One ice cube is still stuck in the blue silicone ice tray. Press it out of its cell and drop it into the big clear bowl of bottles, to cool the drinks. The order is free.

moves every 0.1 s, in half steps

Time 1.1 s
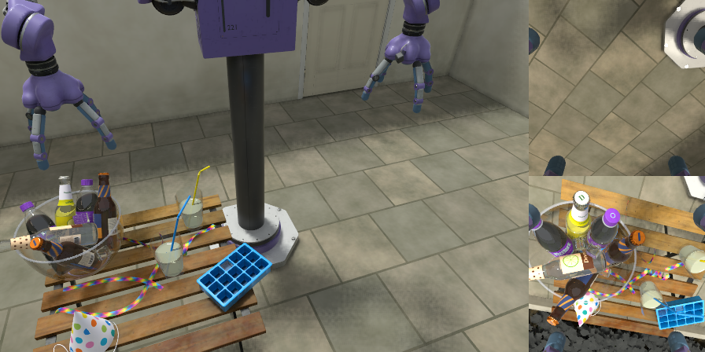C539 R374622438500600500597500478196t500390679i609500679m500609679r391500679 L604622506500600500403500476196t500610679i610500679m500390679r390500679

hold
Rt500498499i503500499m500503499r497500499
Rt500490494i510500495m500510495r490500495
Rt500481487i520500489m500520489r480500489
Rt500477483i524500485m500524485r476500485
Rt500481486i520500487m500520487r480500487
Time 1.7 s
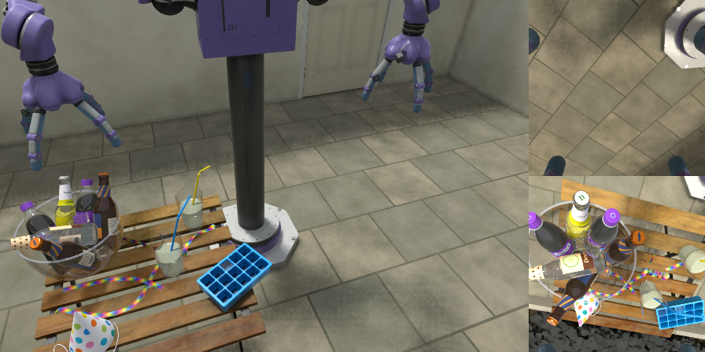C539 R374622438500600500597500478196t500372667i627500670m500627670r373500670 L604622506500600500403500476196t500610679i610500679m500390679r390500679

hold
Rt500497497
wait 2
Lt500491504i495500502m500505502r505500502
Lt500455512i483498507m500517507r517499507
Lt500417508i445496512m499555512r555498512
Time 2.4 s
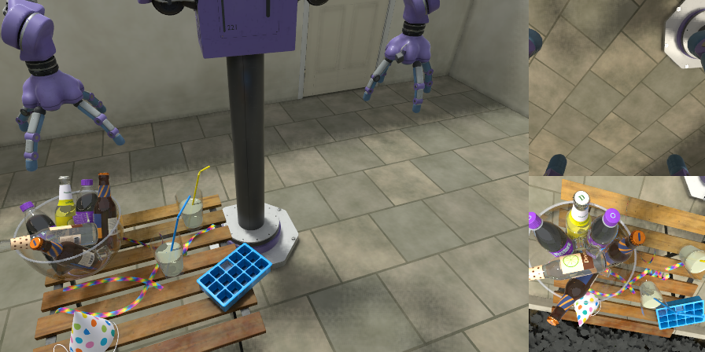C539 R374622438500600500597500478196t500363659i638500662m500638662r362500662 L605622506500600500403500476181t500596684i605500681m500395681r395500681

Lt500392487i433495509m499567509r567497509
Lt500408472i437497502m499563502r563497502
Li464498498m500536498r536498498
Lt500480487i493499500m500506500r506499500
Lt500494495i500500499m500500499r500501500
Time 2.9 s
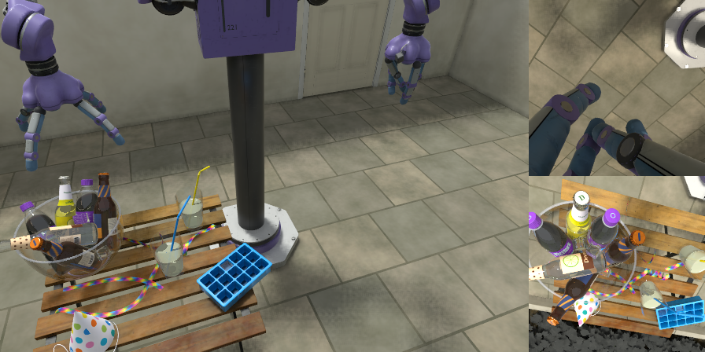C539 R374622438500600500597500478196t500363659i638500662m500638662r362500662 L605622506500600500403500476000t500476664i534495689m499466689r466496689

Lt500505504i495502491m500505491r505502491
Lt500515510i492504468m501513468r508503468
Lt500521513i498505451m501502450r503503450
Lt500516510i507503455m501496455r494502457
Lt500517511i511502474m501503465r489501474
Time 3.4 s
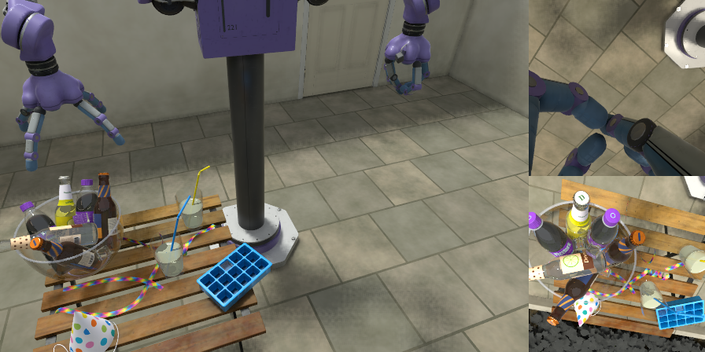C539 R374622438500600500597500478196t500363659i638500662m500638662r362500662 L605622506500600500403500476002t500492674i527500643m500471645r474500643

Lt500508504i505500490m500494492r495500489
Li504500497m500495496r496500496
Rt500502501i499500500m500499500r501500500 Lm500497496r498500498
R501502496500502497500t500513511i487500507m500487507r513500507 L500500500499498502500t500501501
R504504488498506496500 L499500502499496504500
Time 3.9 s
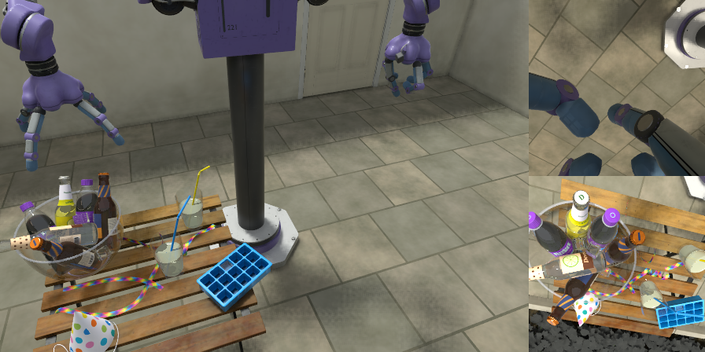C539 R374622438500600500597499477196t500366662i635500663m500635663r365500663 L604622506500600500403500476015t500500678i534500632m500466632r466500632

R509508477497510490500t500511509i488500507m500488507r512500507 L498502503499490509500
R516512465495516484500t500509506i492500505m500492505r508500505 L496502502497486515500
R524512453489520477500t500502501i494500504m500494504r506500504 L492504501497482520500
R529512447487522473500t500502501i495500503m500495503r505500503 L489504502498480523500
R531514444487522471500t500502501i497500502m500497502r503500502 L487506501498480526500
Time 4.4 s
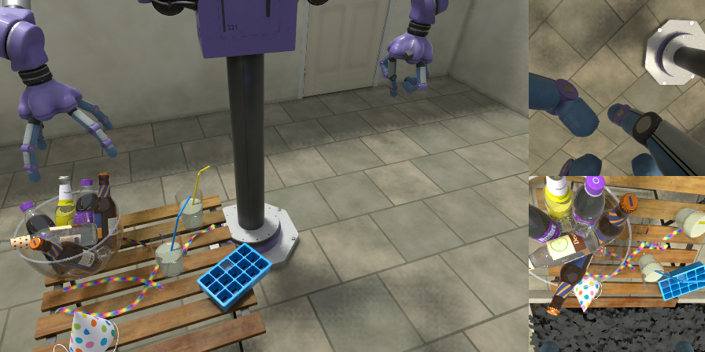C539 R380625428516598492591482463196t500379671i621500672m500621672r379500672 L602622506485599497408485463015t500500679i535500632m500466632r466500632

R535514446487522471500 L487508498499482529500
R537514450484520471500t500501500i496500502m500496502r504500502 L484510498502484528500
R536514454484518468500t500507503i486500506m500486506r514500506 L481510496503486530500
R533510458484518468500t500501501i496500502m500496502r504500502 L481510496503486530500
R532508459482518470500t500507503i489500504m500489504r511500504 L482510494503486530500
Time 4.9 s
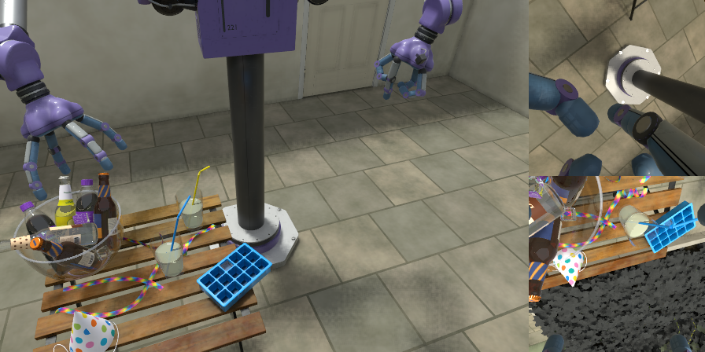C539 R390628414539589476575454452196t500385674i611500677m500611677r389500677 L597625505460591493422462449015t500500679i535500632m500466632r466500632

R529508464482518470500t500497499i508500497m500508497r492500497 L482510494502488531500
R526508467481518469500t500497499 L482508494502488531500
R523506472480520470500 L482508494503488530500
R519504474480520470500 L485510494503488530500
R515504476481520471500 L483510493502488531500
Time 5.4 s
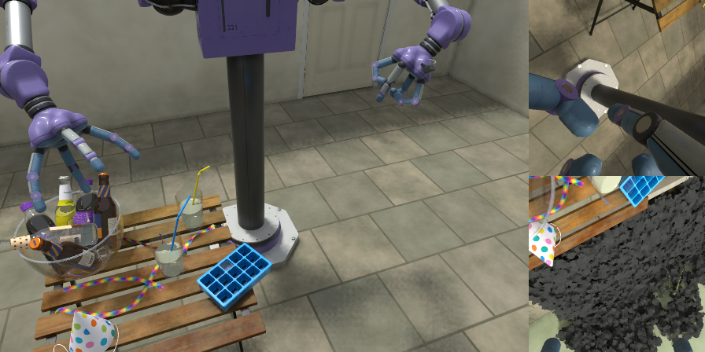C539 R397629405555570454550429451196t500382674i618500674m500618674r382500674 L591626504437577489442444440015t500500679i535500632m500466632r466500632

R513504479480522473500 L481510491502486531500
R507502483479524475500 L481508491503486530500
R502500487481526476500 L479508492503486530500
R504502488482526477500 L478510489503486530500
R504500491481528479500 L475510489506486529500
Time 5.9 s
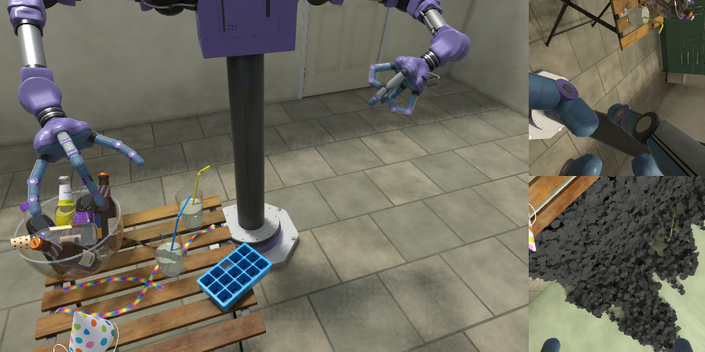C539 R399629399555548432521413456196t500382674i619500674m500619674r381500674 L585628501419557482468433433015t500500679i535500632m500466632r466500632

R503502492484530478500 L471508489506486529500
R505502494487532481500 L472508487506488529500
R506502495489532482500 L473508486508488530500
R511504495491532481500 L471506482508490530500
R516504495496532482500 L471506479506492529500
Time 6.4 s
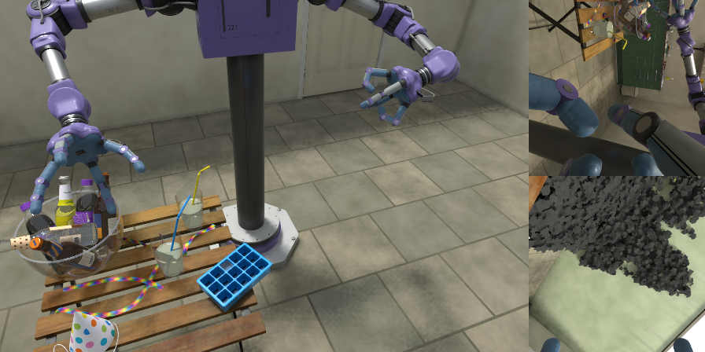C539 R399629397539531414494407463196t500382674i619500674m500619674r381500674 L577629497409534475495433426015t500500679i535500632m500466632r466500632

R525504493500530483500 L472508474507492528500
R534504490503528482500 L473508473510494527500
R540504490506524482500 L474508468510496527500
R544504487507520483500 L472508464510498527500
R549502484512518484500 L471508462510500527500
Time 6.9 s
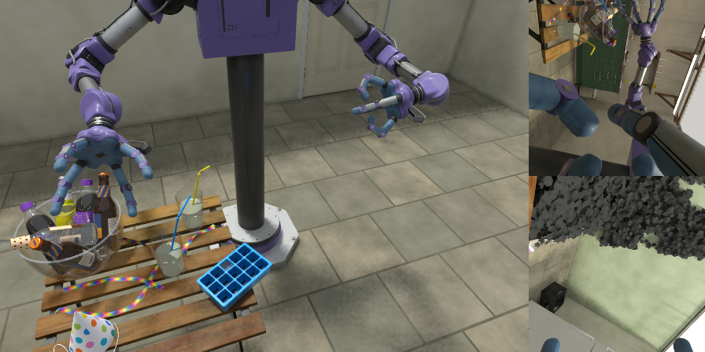C539 R407630394523530408471412464196t500382674i619500674m500619674r381500674 L570631489404511473516441421015t500500679i535500632m500466632r466500632

R554502480515516483500 L471508459511500525500
R561506478516514485500 L472510457511500525500
R567508477521512485500 L470510456511502525500
R574512473523508485500 L470510453512504524500
R584518470525506486500 L468508452514506525500
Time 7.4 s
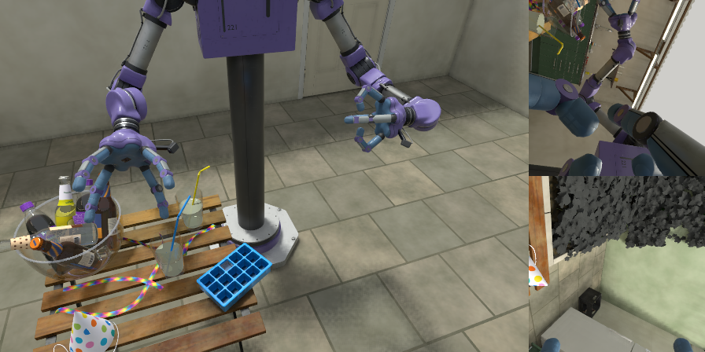C539 R424633388517543412454424454196t500382674i619500674m500619674r381500674 L562632477404490475527455415015t500500679i535500632m500466632r466500632

R593522471529506487500 L467508451513506527500
R599526473534504488500 L465510450513506527500
R601534477535502489500 L463508448516508526500
R599540483536502492500 L461508449516508526500
R597546489536504494500 L461508449514508528500
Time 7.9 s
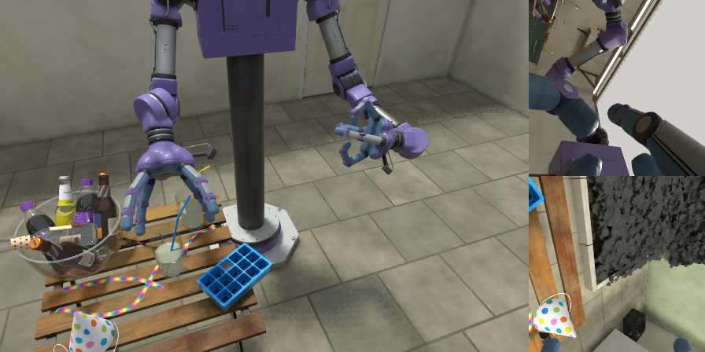C539 R450642382520566428445446436196t500382674i619500674m500619674r381500674 L552634464408468480529474408015t500500679i535500632m500466632r466500632

R593552498538504498500 L461508452514508528500
R585558505539504501500 L463508453514508528500
R576564511538504503500 L463510453514506528500
R566572518536506504500 L460508453516506526500
R553578526535510506500 L460508453516506526500
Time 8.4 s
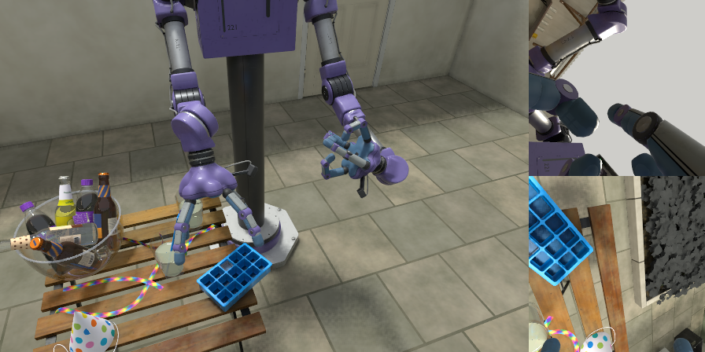C539 R472660385516587454442470424196t500382674i619500674m500619674r381500674 L542635451418446481526495404015t500500679i535500632m500466632r466500632

R541584532535512506500 L460508453514506528500
R526592536532512506500 L460508453514504528500
R513592539528514506500 L461506454516502526500
R503586540522514504500 L464506458517500525500
R496572532516512502500 L469506465515500521500
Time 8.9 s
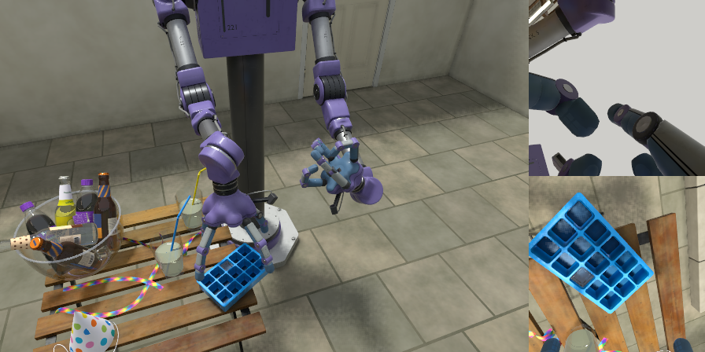C539 R478684396507597478434488426196t500382674i619500674m500619674r381500674 L532636438433430475521514403015t500500679i535500632m500466632r466500632

R493552522512508501500 L476504475511500513500
R496530512507506500500 L486502485507500508500
R498512506
hold
hold
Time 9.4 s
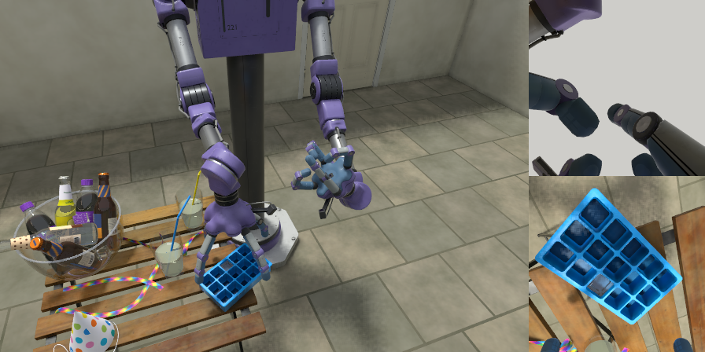C539 R477692399505598484430492429196t500382674i619500674m500619674r381500674 L529637434438427471520521404015t500500679i535500632m500466632r466500632

hold
R499508494503500500500
R500520490504500501500
R501532486508500503500
R502538484512498504500
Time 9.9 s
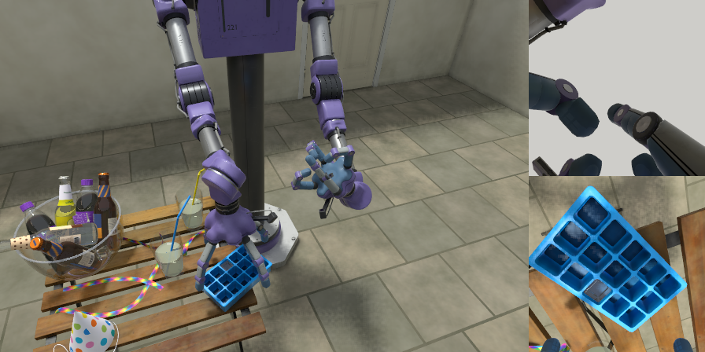C539 R477697397504599488430495428196t500382674i619500674m500619674r381500674 L529637435438427471520521404015t500500679i535500632m500466632r466500632

R501542486510498503500
R500540490506500502500
R500538497 L500500500
R500536497500500500500
R500530500500500500500
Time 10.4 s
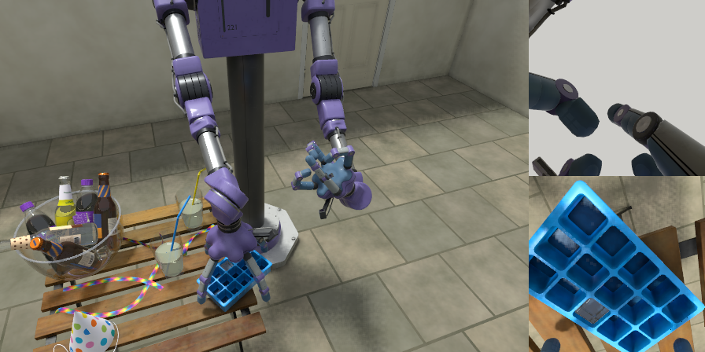C539 R477708396503600494431497428196t500382674i619500674m500619674r381500674 L529637434438427471520521404015t500500679i535500632m500466632r466500632

R500516500
hold
R500502500
hold
Rt500507505i493500504m500493504r507500504
Rt500513505i487500505m500487505r513500505
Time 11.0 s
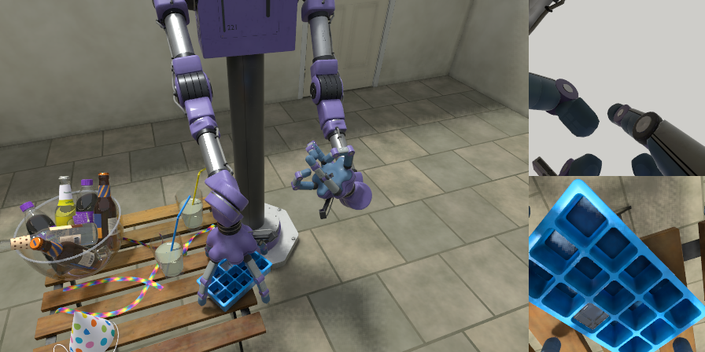C539 R477709396503600493431497428196t500385676i616500676m500616676r384500676 L529637434438427471520521404015t500500679i535500632m500466632r466500632

Rt500512504i487500504m500487504r513500504
Rt500508501i489500502m500489502r511500502
Ri486500501m500486501r514500501
Rt500501500i487500500m500487500r513500500
Rt500503500i488500500m500488500r512500500
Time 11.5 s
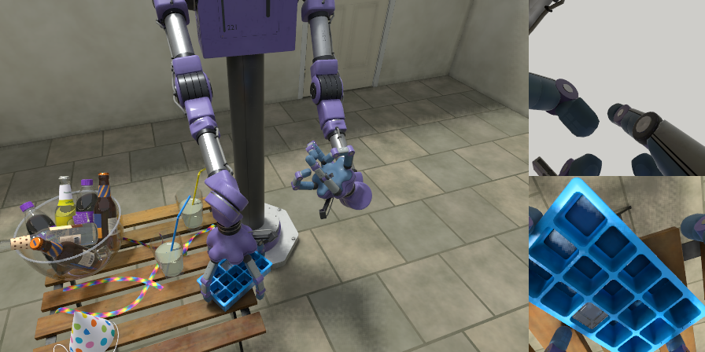C539 R477709396503600493431497428183t500394678i594500679m500597678r406500679 L529637434438427471520521404015t500500679i535500632m500466632r466500632

Rt500498500i488500500m500503500r512500500
Rt500499501i488500500r512500500
Ri488500500m500503501r512500500
Ri488500500r512500500
Ri488500500r512500500
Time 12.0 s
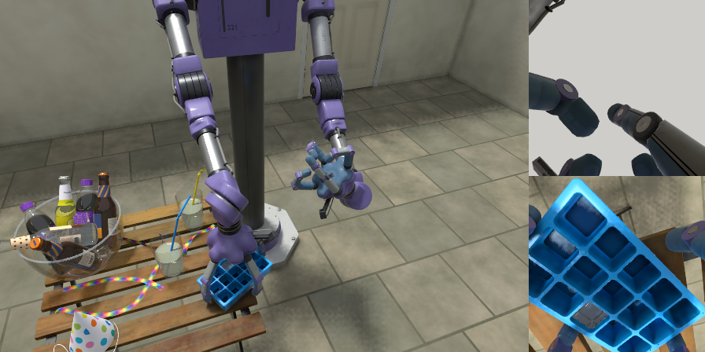C539 R477709396503600493431497428190t500392678i576500679m500601679r424500679 L529637434438427471520521404015t500500679i535500632m500466632r466500632

Ri488500500r512500500
Ri488500500r512500500
Ri488500500r512500500
Ri488500500r512500500
Rt500521502i489500498m500484503r512500498
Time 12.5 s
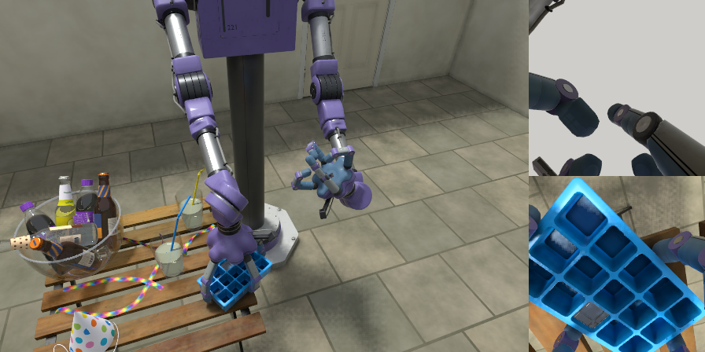C539 R477709396503600494431497428189t500392678i562500679m500600679r436500679 L529637434438427471520521404015t500500679i535500632m500466632r466500632

Rt500532503i477500494m500467503r525499494
Rt500539502i465499488m500454501r537499488
Ri467498489m500453501r537497488
R501500498i468498490m500452501
Rm500455502
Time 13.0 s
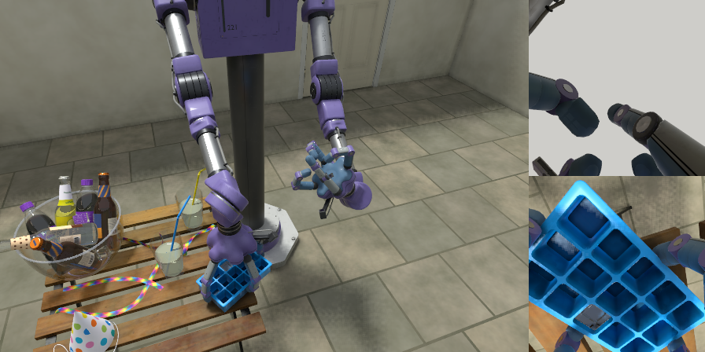C539 R477709396503600494431497428182t500398677i559502678m500599679r437502678 L529637434438427471520521404015t500500679i535500632m500466632r466500632

hold
hold
R500494500
R501486498
R501472498496500499500
R503456500495500496500
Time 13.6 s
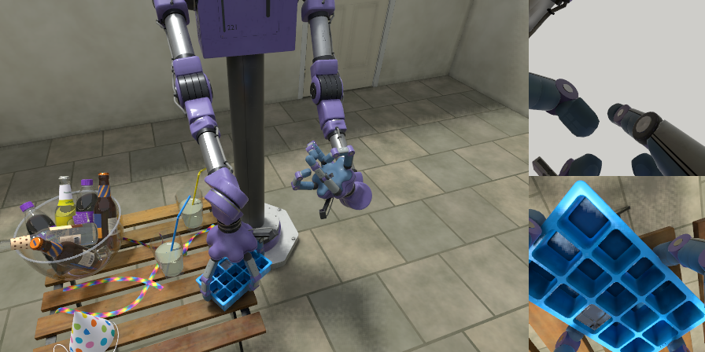C539 R477706395503600492431496428182t500398677i559502678m500599679r437502678 L529637434438427471520521404015t500500679i535500632m500466632r466500632

R508438506496502492500
R517422507498502489500
R525412513503502485500
R531404512507502480500
R534402515509502477500
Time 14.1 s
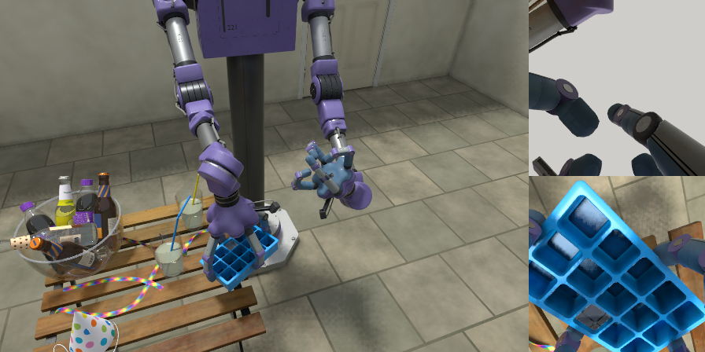C539 R482685398515599491429504429182t500398677i559502678m500600679r437503678 L529637434438427471520521404015t500500679i535500632m500466632r466500632

R533400516511500475500
R533400516509500477500
R531400518508500476500
R533402522508498476500
R531402525508498476500
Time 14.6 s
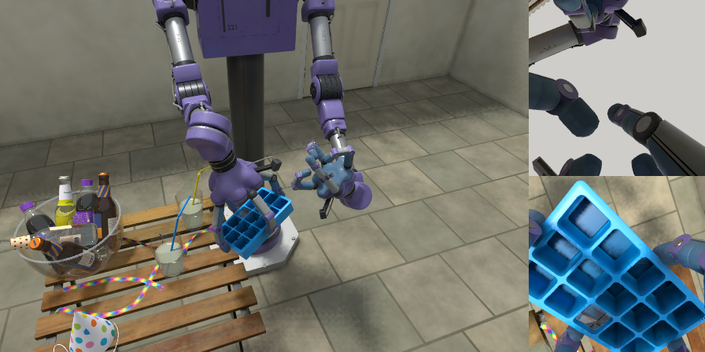C539 R492658404536593497432523430182t500398677i559502678m500600679r437503678 L529637434438427471520521404015t500500679i535500632m500466632r466500632

R536404529507498478500m499455502r536495489
R539408531507496478500
R546412536507496478500
R550414539508498479500
R555420543508498479500
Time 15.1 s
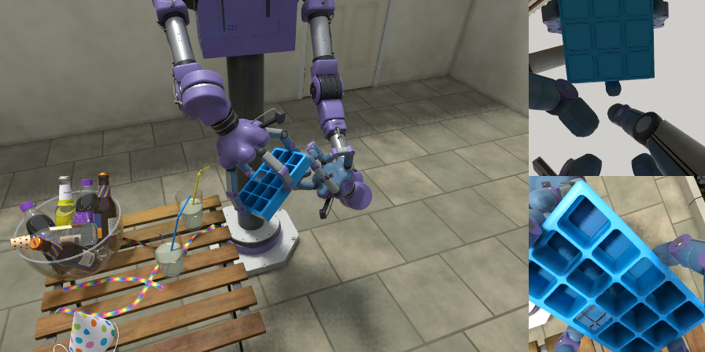C539 R503634413553585502440539430182t500398677i559502678m500600679r437502679 L529637434438427471520521404015t500500679i535500632m500466632r466500632

R560426544509498481500
R560436544509500484500
R558444540509502487500
R543462529508500489500
R527476517505500494500
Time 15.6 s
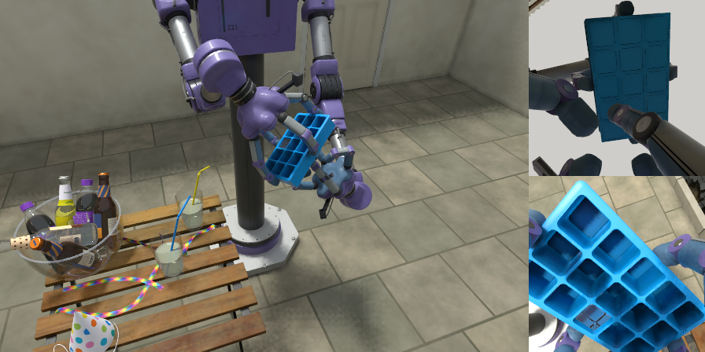C539 R518618424564576506445551434182t500398677i559502678m500600679r437502679 L529637434438427471520521404015t500500679i535500632m500466632r466500632

R512488507
R505496504501500498500
R500500500
hold
hold
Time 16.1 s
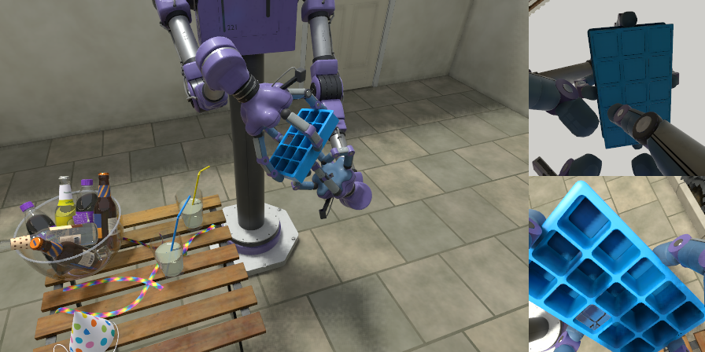C539 R520617425565576507446553434182t500398677i559502678m500600679r437502679 L529637434438427471520521404015t500500679i535500632m500466632r466500632

L496494499
L490488497
L480478497
L474472496
L475472497
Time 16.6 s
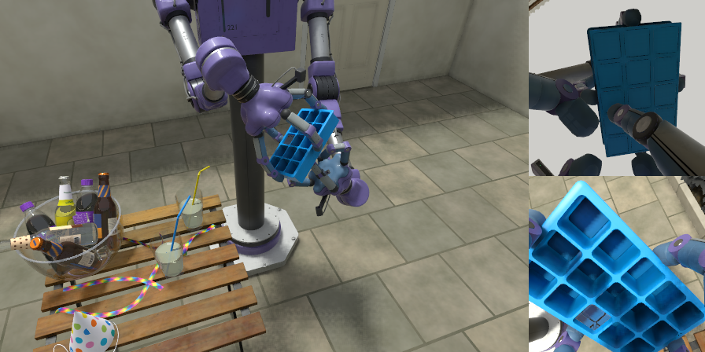C539 R520617425565575507446553434182t500398677i559502678m500600679r437502679 L525633434438427472520521404015t500500679i535500632m500466632r466500632

L480476497
Ri469498491m500456502r537495488 L484480498
L484482498
L485482497
L485482497
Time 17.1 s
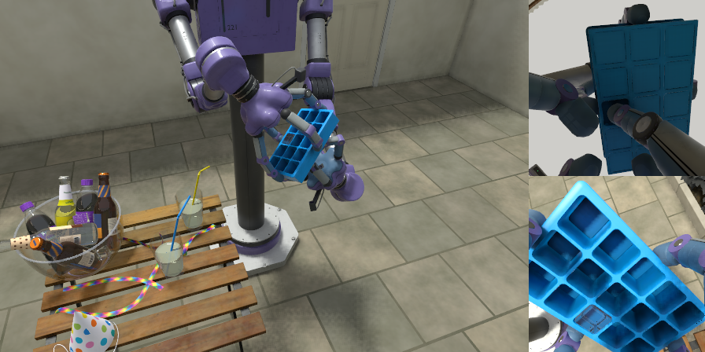C539 R519617425565576507446553434182t500398677i559502678m500600679r437503678 L520627433438427471520521404015t500500678i535500632m500466632r466500632

L487484498
L487484498
L488486499t500501501
L491490499
hold
